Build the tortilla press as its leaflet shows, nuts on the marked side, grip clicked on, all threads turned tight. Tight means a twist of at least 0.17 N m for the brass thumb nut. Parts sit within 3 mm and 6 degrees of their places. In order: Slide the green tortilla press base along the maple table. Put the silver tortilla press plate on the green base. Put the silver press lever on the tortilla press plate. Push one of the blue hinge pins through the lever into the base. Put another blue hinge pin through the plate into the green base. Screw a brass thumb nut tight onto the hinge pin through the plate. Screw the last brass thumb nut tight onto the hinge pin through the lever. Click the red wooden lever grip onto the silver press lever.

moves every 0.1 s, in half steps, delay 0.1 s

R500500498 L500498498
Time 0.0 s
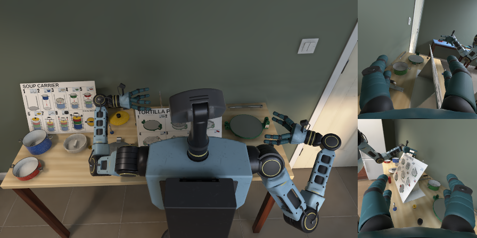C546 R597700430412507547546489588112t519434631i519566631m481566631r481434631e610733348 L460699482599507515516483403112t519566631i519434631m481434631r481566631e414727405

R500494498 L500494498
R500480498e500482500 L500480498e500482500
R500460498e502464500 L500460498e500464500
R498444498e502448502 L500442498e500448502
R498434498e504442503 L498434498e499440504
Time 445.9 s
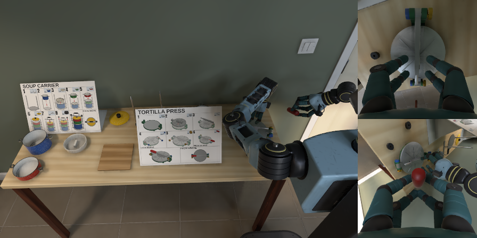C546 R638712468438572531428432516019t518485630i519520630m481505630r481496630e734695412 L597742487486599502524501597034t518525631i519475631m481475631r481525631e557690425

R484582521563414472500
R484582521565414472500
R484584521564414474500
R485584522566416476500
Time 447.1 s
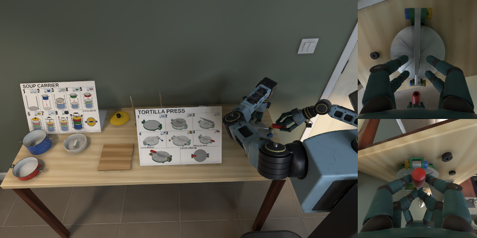C546 R631747478432571518476501403019t518485630i519520630m481505630r481496630e724702415 L597742487486599503524501597034t518525631i519475631m481475631r481525631e557690425

hold
hold
hold
hold
hold
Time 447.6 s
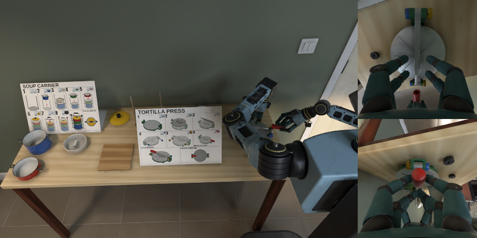C546 R631748478432571518479505402019t518485630i519520630m481505630r481496630e724703415 L597742487486599503524501597034t518525631i519475631m481475631r481525631e557690425

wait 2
R499504496498500502500 L498502498
R499508496498502502500 L496506497
R497516495496504501500 L494512499
R495522497496504501500 L492518498
R493524496496504501500 L490524500502500500500
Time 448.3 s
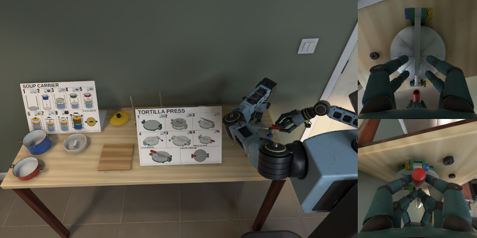C546 R631749478432571518478503403019t518485630i519520630m481505630r481496630e723703415 L597743487486599503524501597034t518525631i519475631m481475631r481525631e557690425

R490522498496504501500 L488530500
R490514498 L488534500
R490508500 L488534500
R492502500 L488534500
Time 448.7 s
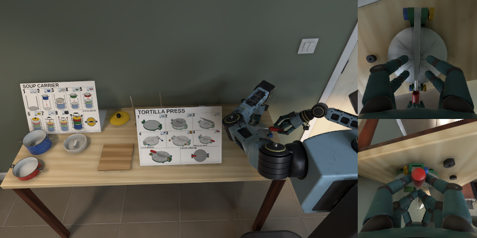C546 R630753478432571517476501403019t518485630i519520630m481505630r481496630e722705415 L595747487486599503524500597034t518525631i519475631m481475631r481525631e557692424

R490500500 L488532500
R490498500 L490532498
R485498501 L492530498
R483498503 L496528497
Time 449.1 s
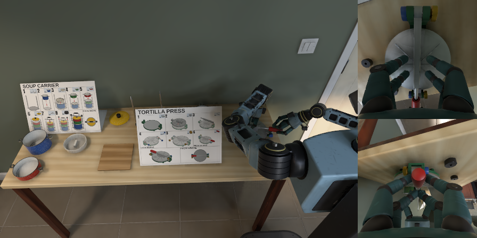C546 R628753478432571517476501403019t518485630i519520630m481505630r481496630e720705415 L593753488486599503524500597034t518525631i519475631m481475631r481525631e557694423

R479498504 L498526498
R477498504e479496514 L500526498
R475498503 L500522498
R475498503 L500516498
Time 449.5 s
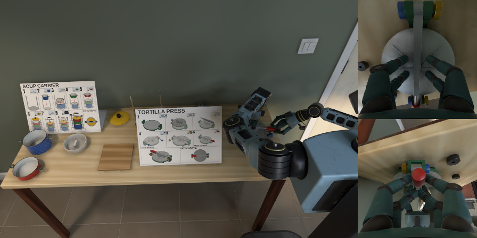C546 R625753479432571517476501403019t518485630i519520630m481505630r481496630e718705417 L593757488486599503524500597034t518525631i519475631m481475631r481525631e557695423

R477498504 L498510498
R481498502 L498506498
R485498501
hold
